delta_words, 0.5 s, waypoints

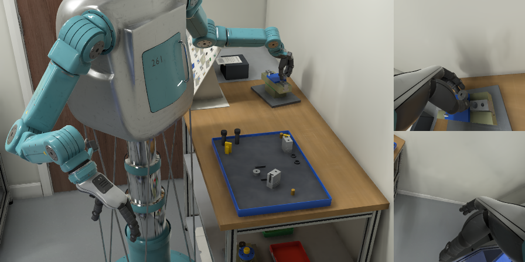R -196 795 893, 0 100 0, 86 0 -51, 96, tips 15 -12 123, 21 106 124, 4 106 125. L 363 930 1982, 0 100 -1, -61 -1 -79, 27, tips 16 -26 124, 24 -68 125, 7 -68 125. Base. Camera 1888, 0 52 85, 100 1 0

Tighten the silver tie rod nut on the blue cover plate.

R right 0 L right 1 tipaway 1 ccw 56 tipleft 1 open 1t500500500i500499500m500500500 B500500500
